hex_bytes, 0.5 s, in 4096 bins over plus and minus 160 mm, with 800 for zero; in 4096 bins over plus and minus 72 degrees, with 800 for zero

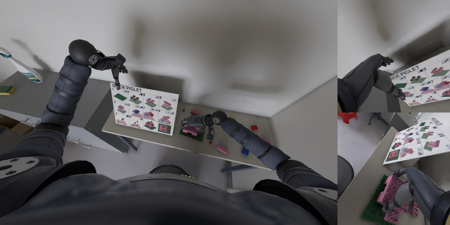R 144 679 287, 1 100 1, -94 0 35, 96, tips 15 -12 123, 24 104 125, 6 106 125, -10 41 60, -22 40 54. L -237 397 440, 0 100 0, -9 0 -100, 96, tips 15 12 123, 21 -106 124, 4 -106 125, -13 -107 122, -28 -104 102. Base. Camera 1508, 0 85 52, 100 0 0

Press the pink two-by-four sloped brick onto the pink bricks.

7FD8026CC8008008000008008008007FA7F28098008008008018018207FA7FF827800800800800800800000800800800800800800800800800800800800800800800800800800
